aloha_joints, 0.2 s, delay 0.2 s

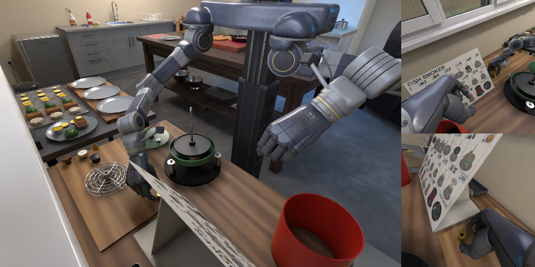R joints 13 54 -73 61 73 -47 3, 541 88 42, -26 31 -91, 77 64 0, 20, tips 15 23 124, 15 72 125, 6 44 74, -10 40 66, -21 39 60. L joints 105 87 -77 107 117 -69 -4, 370 350 280, -8 -37 -93, -98 21 0, 9, tips 15 -30 124, 15 -64 126, 6 -44 74, -10 -40 66, -21 -39 60. Torso joints 595. Base. Camera 741 526 582, -56 -61 -56, -74 67 0
[1.824, 1.526, -1.336, 1.869, 2.037, -1.210, -0.068, 0.09, 0.015, -0.030, 0.124, 0.015, -0.064, 0.126, 0.006, -0.044, 0.074, -0.010, -0.040, 0.066, -0.021, -0.039, 0.060, 0.220, 0.949, -1.273, 1.063, 1.280, -0.828, 0.054, 0.21, 0.015, 0.023, 0.124, 0.015, 0.072, 0.125, 0.006, 0.044, 0.074, -0.010, 0.040, 0.066, -0.021, 0.039, 0.060, 0.595, 0.000, 0.000, 0.000]

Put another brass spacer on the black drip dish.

[1.824, 1.527, -1.336, 1.870, 2.037, -1.210, -0.067, 0.09, 0.015, -0.030, 0.124, 0.016, -0.064, 0.126, 0.006, -0.043, 0.073, -0.010, -0.040, 0.066, -0.021, -0.039, 0.059, 0.203, 0.923, -1.277, 1.048, 1.264, -0.799, 0.051, 0.11, 0.015, 0.029, 0.124, 0.015, 0.065, 0.125, 0.006, 0.044, 0.074, -0.011, 0.040, 0.066, -0.021, 0.039, 0.059, 0.595, 0.000, 0.000, 0.000]
